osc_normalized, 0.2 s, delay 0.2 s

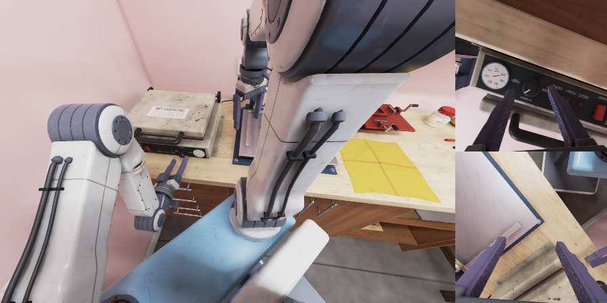R 501 -348 1135, 0 0 -100, 0 100 0, 80. L 632 -117 957, 70 -70 -16, 59 69 -42, 53. Camera 220 -47 1463, 50 -39 -77, -61 -79 0

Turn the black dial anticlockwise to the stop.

[0.000, 0.000, 0.000, 0.000, 0.000, 0.000, -1.00, 0.040, -0.039, -0.002, -0.045, -0.041, 0.000, -0.15]
